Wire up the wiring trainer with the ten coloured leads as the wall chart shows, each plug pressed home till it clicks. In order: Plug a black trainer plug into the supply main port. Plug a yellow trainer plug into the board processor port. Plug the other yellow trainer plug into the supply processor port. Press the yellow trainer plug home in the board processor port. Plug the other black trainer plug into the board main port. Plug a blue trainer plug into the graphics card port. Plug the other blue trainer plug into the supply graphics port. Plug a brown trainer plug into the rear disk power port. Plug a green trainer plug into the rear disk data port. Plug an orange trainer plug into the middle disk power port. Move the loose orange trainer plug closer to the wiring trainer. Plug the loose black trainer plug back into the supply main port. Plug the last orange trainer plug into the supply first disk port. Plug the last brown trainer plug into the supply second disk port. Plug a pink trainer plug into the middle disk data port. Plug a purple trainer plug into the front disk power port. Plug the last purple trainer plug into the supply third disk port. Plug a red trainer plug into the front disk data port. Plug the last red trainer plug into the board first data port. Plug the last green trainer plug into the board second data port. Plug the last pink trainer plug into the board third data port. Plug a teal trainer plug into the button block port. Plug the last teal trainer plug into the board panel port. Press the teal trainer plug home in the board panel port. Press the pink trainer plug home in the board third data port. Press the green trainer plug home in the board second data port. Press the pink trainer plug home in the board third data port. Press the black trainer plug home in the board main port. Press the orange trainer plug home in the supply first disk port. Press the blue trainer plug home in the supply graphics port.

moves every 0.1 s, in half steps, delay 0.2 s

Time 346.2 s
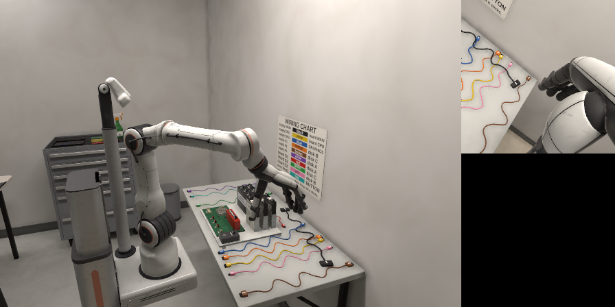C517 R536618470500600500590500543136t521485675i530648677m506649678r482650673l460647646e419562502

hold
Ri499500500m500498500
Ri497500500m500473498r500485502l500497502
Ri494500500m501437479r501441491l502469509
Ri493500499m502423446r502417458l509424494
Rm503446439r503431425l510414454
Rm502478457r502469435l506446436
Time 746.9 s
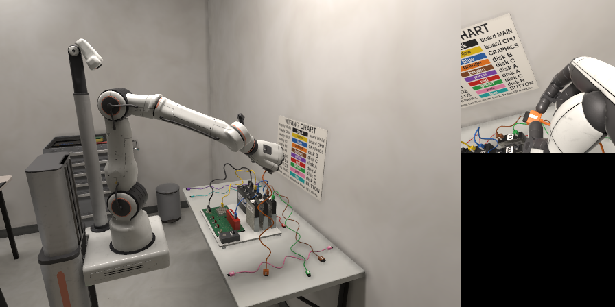C517 R536596537498566575600506497006t525546654i525585657m509564589r486561580l469560572e404529492

R486550550464498500500
R488542544466496498500
R489540543468492495500t500516492i503484492
R490540541471486492500
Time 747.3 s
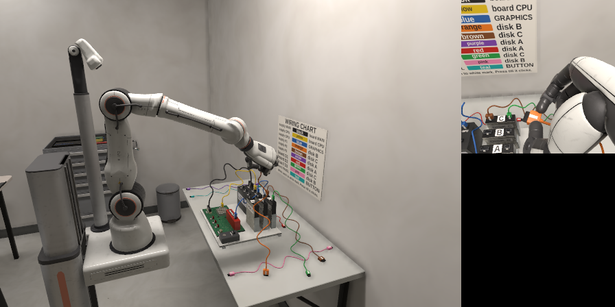C517 R532611551496585552600506498006t525546654i525585657m509564589r486561580l469560572e405529492

R492542539473476486500
R493536538475468480500
R493532535477466477500
R495528532477464474500
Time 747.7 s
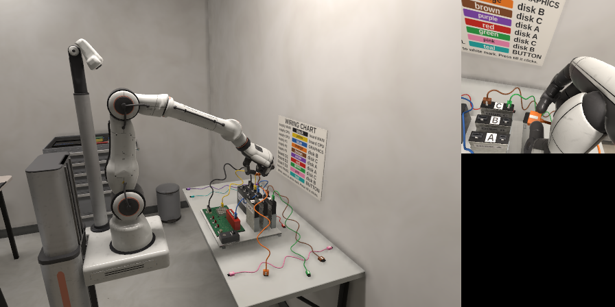C517 R531620560497595531600500509006t524547654i525585657m509564589r486561580l469560572e409529494

R496528528477464474500
R496526528477464474500
R497524526480466474500
R497524526480466474500
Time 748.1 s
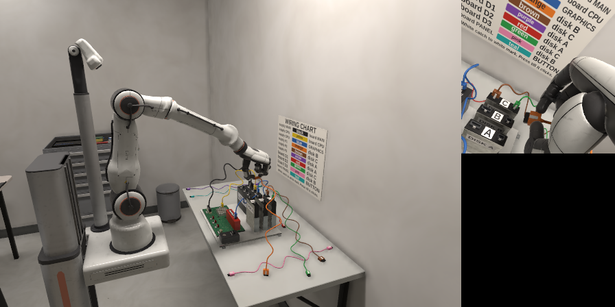C517 R531626566507599515594488532006t523547654i525585657m509564589r486561580l469560572e412529496

R497524526480464474500
R497524526480464474500
R499524524483466474500
R499522524483466474500
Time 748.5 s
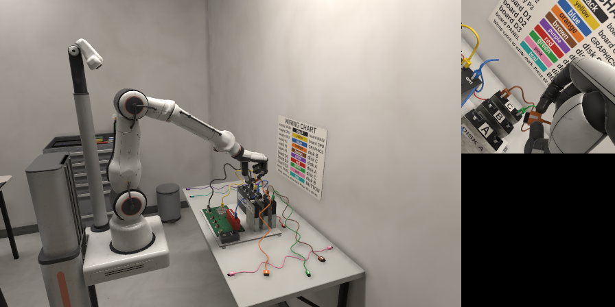C517 R531632572527596502575478562006t523547654i525585657m509564589r486561580l469560572e414530498

R497524523481466475500
R499524524483466474500
R499526524483466474500
R499528524483466474500
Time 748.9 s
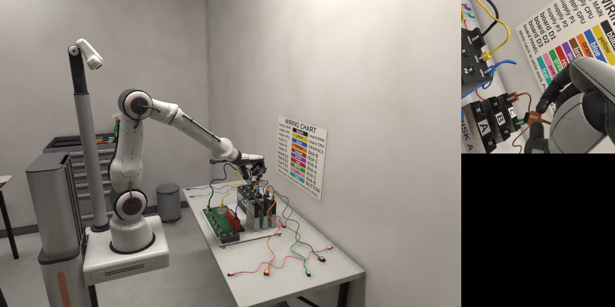C517 R532637577546589497552476582006t523547654i525585657m509564589r486561580l469560572e417530501

R500526523486466473500t502516493
R500526523486464473500
R501526521486464473500
R501528521486464473500
